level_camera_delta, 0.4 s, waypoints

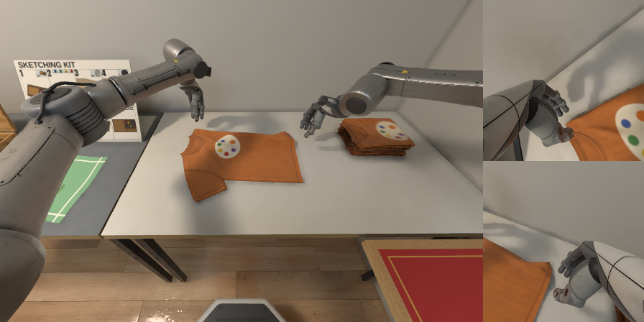R 235 413 550, -29 96 3, 6 -2 100, 31, tips 15 27 134, 25 74 135, 6 75 135, -11 74 131. L -176 420 648, 0 92 -39, 0 -39 -92, 31, tips 15 -27 134, 25 -74 135, 7 -74 136, -11 -75 132. Base. Head 0 46. Camera 500, 0 72 69, 100 0 0

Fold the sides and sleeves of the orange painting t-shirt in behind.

R460508429498498478501t499500500i500499500m500500500r500500500 L495485404525503499501t500500500i500499500m500500500r500500500 B500500500
